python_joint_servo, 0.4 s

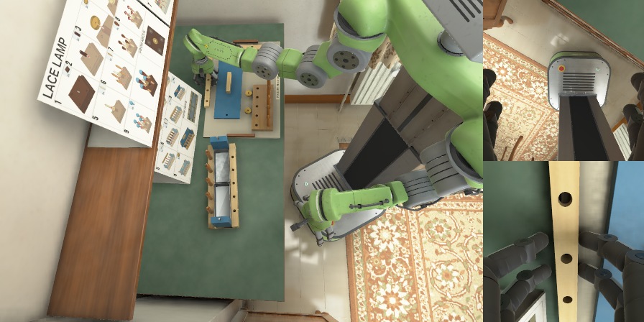R joints 54 31 29 30 145 109 -60, 423 -653 25, 0 0 -100, -87 49 0, 28, tips 18 -22 146, 18 22 147, -18 22 146, -18 -21 146. L joints -14 -54 94 79 105 165 -150, 373 118 177, 0 0 -100, 0 -100 0, 126, tips 18 74 147, 18 -74 147, -18 -74 147, -18 74 147. Torso joints 751. Base. Camera 577 188 1213, -9 -33 -94, -88 46 -8
right.servo_j([0.938, 0.546, 0.503, 0.522, 2.539, 1.896, -1.039])
right.gripper.move(0.028)
right.move_thumb(0.018, -0.022, 0.146)
right.move_index(0.018, 0.022, 0.147)
right.move_middle(-0.018, 0.022, 0.146)
right.move_ring(-0.018, -0.021, 0.146)
left.servo_j([-0.251, -0.943, 1.649, 1.373, 1.839, 2.874, -2.626])
left.gripper.move(0.126)
left.move_thumb(0.018, 0.074, 0.147)
left.move_index(0.018, -0.074, 0.147)
left.move_middle(-0.018, -0.074, 0.147)
left.move_ring(-0.018, 0.074, 0.147)
torso.move(0.751)
base.move(0.000, 0.000, 0.000)

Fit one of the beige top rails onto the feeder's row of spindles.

right.servo_j([0.937, 0.550, 0.496, 0.520, 2.544, 1.888, -1.034])
right.gripper.move(0.019)
right.move_thumb(0.018, -0.018, 0.146)
right.move_index(0.018, 0.017, 0.147)
right.move_middle(-0.018, 0.018, 0.146)
right.move_ring(-0.018, -0.017, 0.146)
left.servo_j([-0.252, -0.941, 1.650, 1.369, 1.837, 2.874, -2.625])
